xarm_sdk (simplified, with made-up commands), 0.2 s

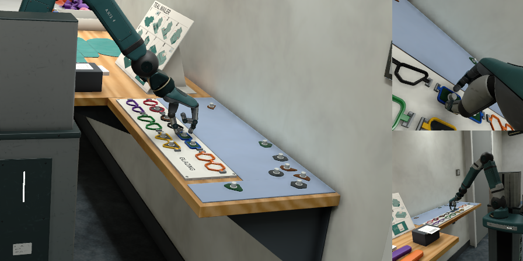R 13 -472 27, -1 -10 -100, -14 -99 10, 12, tips 15 28 124, 15 67 125, 6 43 70. Base. Camera -1652 192 653, 87 -37 -33, -35 -93 11
arm.set_servo_cartesian([12.6, -471.6, 26.9, 174.4, -0.3, -8.0])
arm.set_gripper_position(103)
arm.move_thumb(14.8, 28.2, 124.3)
arm.move_index(15.4, 66.6, 125.5)
arm.move_middle(6.3, 43.1, 70.0)
base.move(0.0, 0.0, 0.0)

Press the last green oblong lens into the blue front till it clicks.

arm.set_servo_cartesian([12.7, -472.1, 31.8, 174.4, -0.3, -7.9])
arm.set_gripper_position(106)
arm.move_thumb(14.9, 27.7, 124.3)
arm.move_index(15.2, 66.8, 125.6)
arm.move_middle(6.3, 43.0, 71.8)
base.move(0.1, 0.0, 0.0)
